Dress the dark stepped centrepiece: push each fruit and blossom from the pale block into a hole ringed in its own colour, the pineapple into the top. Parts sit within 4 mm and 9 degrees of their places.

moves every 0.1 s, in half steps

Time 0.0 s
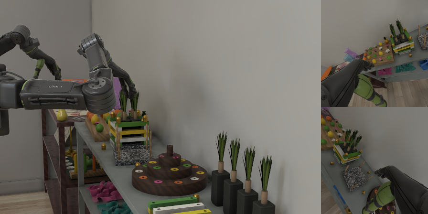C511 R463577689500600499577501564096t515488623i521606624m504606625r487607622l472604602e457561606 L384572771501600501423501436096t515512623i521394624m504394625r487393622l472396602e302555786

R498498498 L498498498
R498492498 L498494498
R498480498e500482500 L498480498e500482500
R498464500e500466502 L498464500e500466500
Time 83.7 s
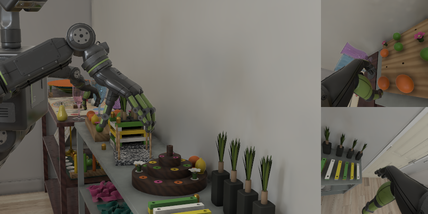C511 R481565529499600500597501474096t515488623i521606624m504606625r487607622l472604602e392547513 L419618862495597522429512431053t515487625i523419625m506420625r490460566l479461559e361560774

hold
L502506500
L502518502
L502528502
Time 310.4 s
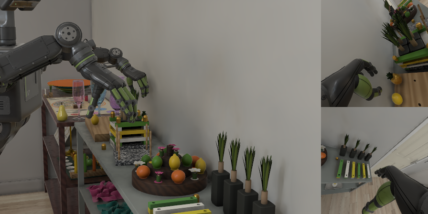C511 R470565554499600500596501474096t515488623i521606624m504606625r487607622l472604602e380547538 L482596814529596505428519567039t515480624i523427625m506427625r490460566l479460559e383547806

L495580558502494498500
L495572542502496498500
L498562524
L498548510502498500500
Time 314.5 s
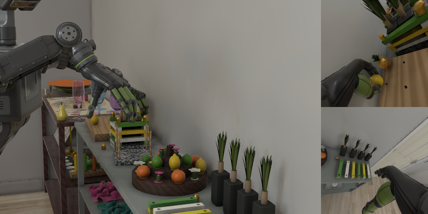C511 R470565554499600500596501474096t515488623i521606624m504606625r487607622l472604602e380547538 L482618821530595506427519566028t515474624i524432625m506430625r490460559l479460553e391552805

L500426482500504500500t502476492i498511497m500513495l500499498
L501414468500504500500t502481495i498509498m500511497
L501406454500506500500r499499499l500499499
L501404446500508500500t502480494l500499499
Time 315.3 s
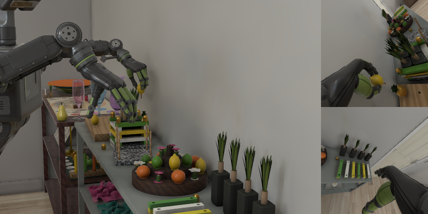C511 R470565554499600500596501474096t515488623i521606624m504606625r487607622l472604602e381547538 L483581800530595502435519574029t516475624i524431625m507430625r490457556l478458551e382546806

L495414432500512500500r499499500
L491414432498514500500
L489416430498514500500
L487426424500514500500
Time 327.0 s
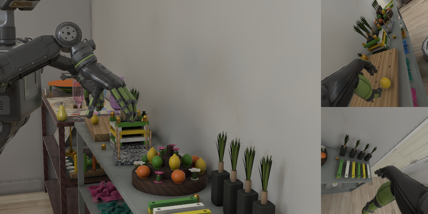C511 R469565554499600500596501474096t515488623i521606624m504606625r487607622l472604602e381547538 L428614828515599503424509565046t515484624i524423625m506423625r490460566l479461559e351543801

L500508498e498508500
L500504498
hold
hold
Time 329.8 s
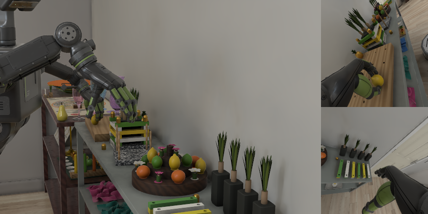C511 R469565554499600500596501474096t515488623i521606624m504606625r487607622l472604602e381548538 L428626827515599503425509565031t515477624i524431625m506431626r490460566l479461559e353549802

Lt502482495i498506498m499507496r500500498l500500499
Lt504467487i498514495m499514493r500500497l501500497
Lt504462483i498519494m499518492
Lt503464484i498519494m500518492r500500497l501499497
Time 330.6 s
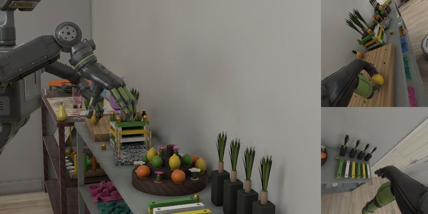C511 R469565554499600500596501474096t515488623i521606624m504606625r487607622l472604602e381548538 L428624827515599503425509565027t516473624i524431625m506432625r490460560l479461554e353548802

L502456496t501472489i498515495m499515494r500499497l500499498
L504442484t501474491i498514496m500514495l500499498
L509434470500502500500t501477492i498513496m500513495r500499498
L515428446t501477493i499512497m500512496r500499499l500499499
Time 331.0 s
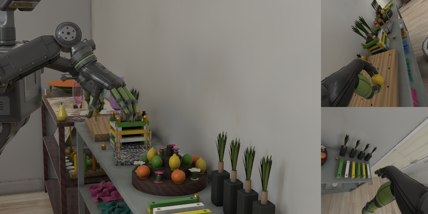C511 R469565554499600500596501474096t515488623i521606624m504606625r487607622l472604602e381548538 L429613824515599503425509566027t515474624i524431625m506432625r490459557l478459552e349545800

L521430426500504500500t500478493m500512496r500499499
L525436414t500477493
L526442408500504500500t501476492r499499499
L526448404t502474491i498513496m500513495
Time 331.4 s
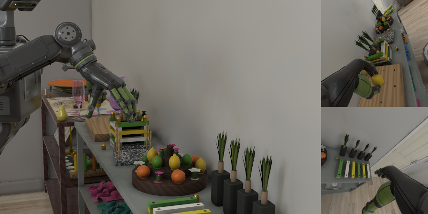C511 R469565554499600500596501474096t515488623i521606624m504606625r487607622l472604602e381548538 L434599807514599504427508568028t514474624i524431625m506432625r490458556l478459551e344539797

L526452404498502500500t502473490m500514494
L526454402498504500500t502472490i498514496
L526456402t503471489m500515494
L524458400t503470489
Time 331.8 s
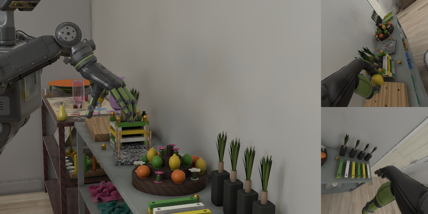C511 R469565554499600500596501474096t515488623i521606624m504606625r487607622l472604602e381548538 L439589786514599504428508569027t514474624i524432625m506432625r489458556l478459551e344534797

L524460398498502498500
L524468398498504500500e530480511
L528476398498504500500t503471490m499514495
L542486401
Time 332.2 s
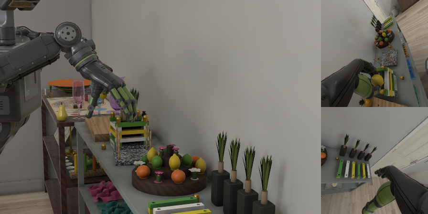C511 R469565554499600500596501474096t515488623i521606624m504606625r487607622l472604602e381547538 L444582764514599503430508571027t514474624i525432625m507432625r489458556l478459551e351530799

L554496405498502500500t503473490i497513496
L562502409498504500500
L564504411
L566504413
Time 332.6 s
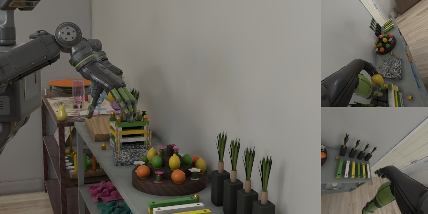C511 R469565554499600500596501474096t515488623i521606624m504606625r487607622l472604602e380547538 L455582747514599503431508572028t514474624i524431625m506432625r489458556l478459551e374537805

L568502413500502498500
L566500413
L566500411500502500500e645590452
L566502411500504500500
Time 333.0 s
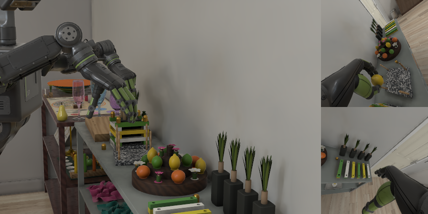C511 R470565554499600500596501474096t515488623i521606624m504606625r487607622l472604602e381547538 L472583726514599502432508573028t514474624i523431625m506432625r489458556l478459551e406560801

L566502411
L564504411
L564502413500502498500
L566504413500504498500
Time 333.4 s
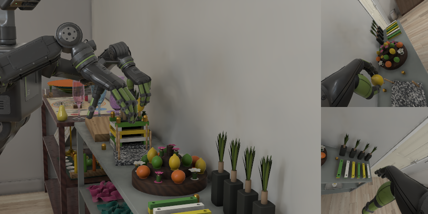C511 R470565554499600500596501474096t515488623i521606624m504606625r487607622l472604602e380547538 L485584709514599502433508574028t514474624i523431625m506432625r489458556l478459551e430568784

L565506415
L565510415498502498500
L563512417498502498500
L563516419
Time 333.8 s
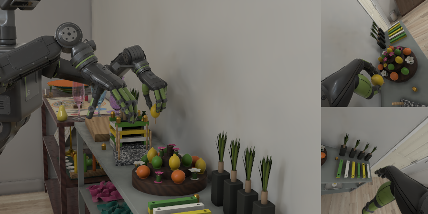C511 R470565554499600500596501474096t515488623i521606624m504606625r487607622l472604602e380547538 L501586688514599502435508575028t514474624i523431625m506432625r489458556l478459551e444571766

L563520419500502498500
L563524419500504498500
L561532421
L555542433
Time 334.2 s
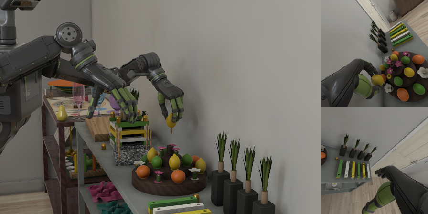C511 R470565554499600500596501474096t515488623i521606624m504606625r487607622l472604602e380547538 L516592670514599502436507577028t514474624i523431625m506432625r489458556l478459551e453571747

L545550445498502498500
L529552466
L514550484
L506540498
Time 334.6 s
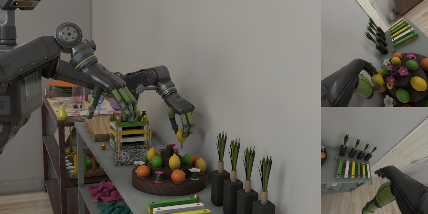C511 R470565554499600500596501474096t515488623i521606624m504606625r487607622l472604602e380547538 L523603661514599502437508577028t514474624i523431625m506432625r489458556l478459551e454574736

L500528502e498510500
L498518504
L498510504
hold
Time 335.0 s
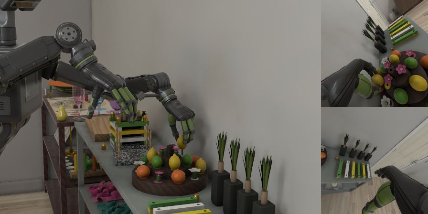C511 R470565554499600500596501474096t515488623i521606624m504606625r487607622l472604602e380547538 L523608661514599501437508577028t514474624i523431625m506432625r489458556l478459551e453575737

hold
hold
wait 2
L496496504
hold
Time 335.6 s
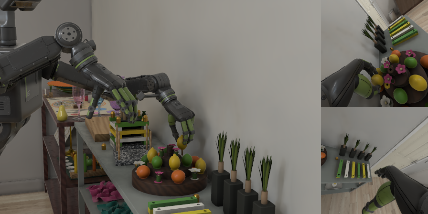C511 R470565554499600500596501474096t515488623i521606624m504606625r487607622l472604602e380547538 L523608662515599501437508577028t514474624i523431625m506432625r489458556l478459551e453575737

L498498504
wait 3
L498500504
L496504504
L496508504
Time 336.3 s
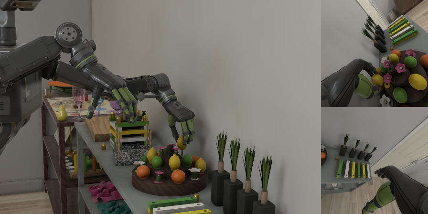C511 R470565554499600500596501474096t515488623i521606624m504606625r487607622l472604602e380547538 L523608662515599501437508577028t514474624i523431625m506432625r489458556l478459551e453576737

L498510504
L498510504
L498510502
L498508502
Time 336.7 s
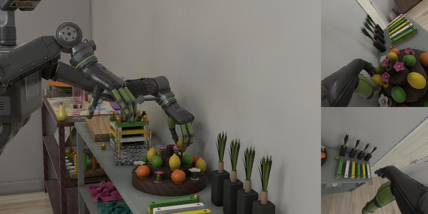C511 R470565554499600500596501474096t515488623i521606624m504606625r487607622l472604602e380547538 L523611662515599501437508577028t514474624i523431625m506432625r489458556l478459551e452577738

L498508502
L498508502
L498510502
L498510502
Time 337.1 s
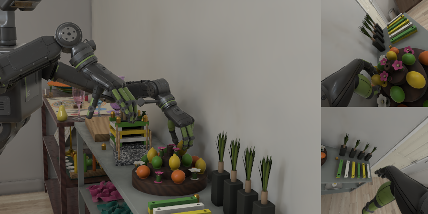C511 R470565554499600500596501474096t515488623i521606624m504606625r487607622l472604602e380547538 L523613662515599501437508577028t514474624i523431625m506432625r489458556l478459551e452578737

L500510502
L500510502
L498512502t502472490i499514496
L498512502
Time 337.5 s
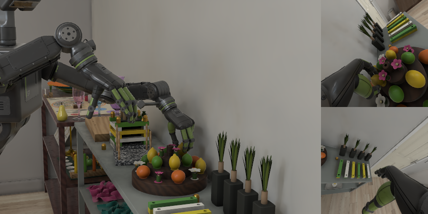C511 R470565554499600500596501474096t515488623i521606624m504606625r487607622l472604602e380547538 L523615662514599501437508577027t514474624i524431625m506432625r489458556l478459551e452579737

L498512502
L498512502
L498512502
L498512502
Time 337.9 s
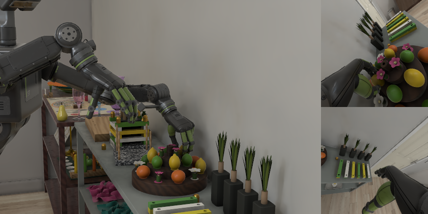C511 R470565554499600500596501474096t515488623i521606624m504606625r487607622l472604602e381547538 L523618662514599501437508577027t514474624i525432625m506432625r489458556l478459551e451580737

L498512502
L498512502
L500498502500500500500
hold
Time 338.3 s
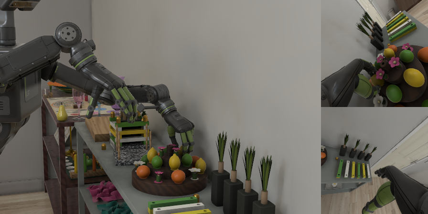C511 R469565554499600500596501474096t515488623i521606624m504606625r487607622l472604602e381547538 L523618662515599501437509577027t514474624i525432625m506432625r489458556l478459551e451580737

hold
hold
hold
Lt504473491m499514495
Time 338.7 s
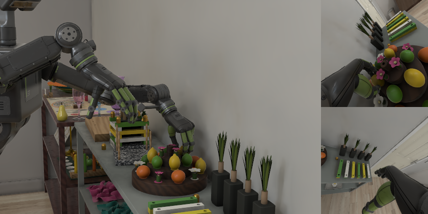C511 R470565554499600500596501474096t515488623i521606624m504606625r487607622l472604602e381547538 L523618662515599501437509577027t514474624i525432625m506432625r489458556l478459551e451580737

Lt503478493i498511497m499511496
Lt501491498i499504499m500504499
L498498502500498500500t500501500i500499500m501499500
Lt500503500i500497500m501497500
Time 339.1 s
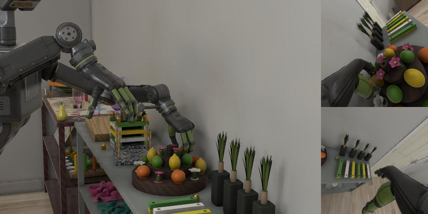C511 R470565554499600500596501474096t515488623i521606624m504606625r487607622l472604602e380547538 L523618662515599501436508577030t514475624i525431625m506431625r489458556l478459551e451580737

Lt500504500i500495500m500495500
Lt500509500i500491500m500492500r500502503l501502502
Lt501508500i499494500r500502506l501502505
L498488502t501504500i499498500m500497500r501502506l501502505
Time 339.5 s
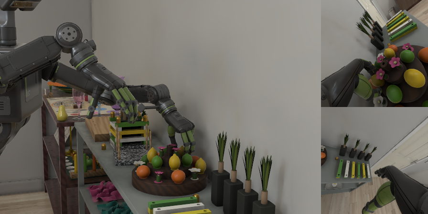C511 R470565554499600500596501474096t515488623i521606624m504606625r487607622l472604602e380547538 L523618662515599501436508576045t514483624i525423625m507423625r490459559l479460553e451580737

L498478502r500500503l500500503
L498464502r500500502l500500502
L498454504r500500502l500500502
L496442514498498498500
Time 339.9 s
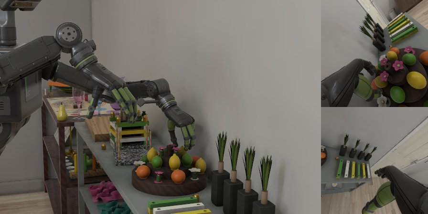C511 R470565554499600500596501474096t515488623i521606624m504606625r487607622l472604602e380547538 L523613662515599501436509577046t515484624i524423625m506423625r490460563l478461557e452578737

L492434528498496498500r500500502l501500502
L485432554496494498500r500500502
L479430576494490498500
L476438592494490500500l500500501
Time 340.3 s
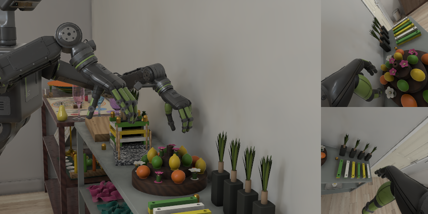C511 R470565554499600500596501474096t515488623i521606624m504606625r487607622l472604602e380547538 L521598672517599499433512573046t515484624i524423625m506423625r490460566l479461559e451574748

L474446596494490500500
L474454598494490498500e469488581
L472456600494490498500e463486581
L472458602494490498500e459486577
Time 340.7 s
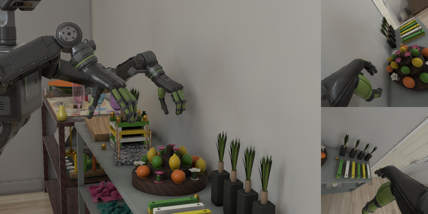C511 R470565554499600500596501474096t515488623i521606624m504606625r487607622l472604602e380547538 L515587693519598496428516567046t515483624i524423625m506423625r490460566l479461560e444572766

L472462604496492500500e453486575
L472466604496492500500
L472466604494492498500
L472470604494492498500
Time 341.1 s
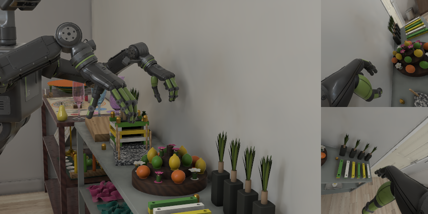C511 R470565554499600500596501474096t515488623i521606624m504606625r487607622l472604602e380547538 L509580715521598494424520562046t515483624i524423625m506423625r490460566l479461560e433569782

L472470604496492498500
L472472606496492500500
L470474606496492500500
L470476604496492498500
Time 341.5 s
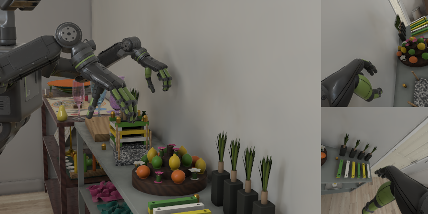C511 R470565554499600500596501474096t515488623i521606624m504606625r487607622l472604602e380547538 L504574734522597492421523557046t515483624i524423625m506423625r490460566l479461560e418565794

L470478606496492498500
L470480608496492500500
L470484606496494500500
L468490605496494498500
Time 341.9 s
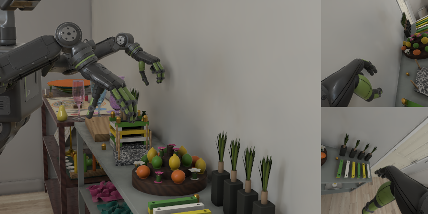C511 R470565554499600500596501474096t515488623i521606624m504606625r487607622l472604602e380547538 L497570759524597490418526551046t515483624i524423625m506423625r490460566l479461560e401558802

L468496605496492498500
L466510601496494500500
L466526599496494500500
L472550590498494498500e448450503
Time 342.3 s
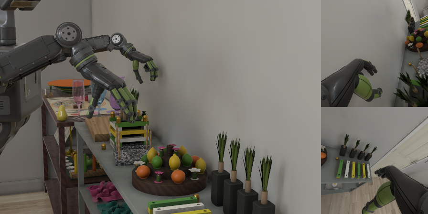C511 R470565554499600500596501474096t515488623i521606624m504606625r487607622l472604602e380547538 L490572781525596488416528547046t515483624i524423625m506423625r490460566l479461560e385545806

L479568582498494498500
L487578574496494498500
L491580572498494500500
L495582560498496500500
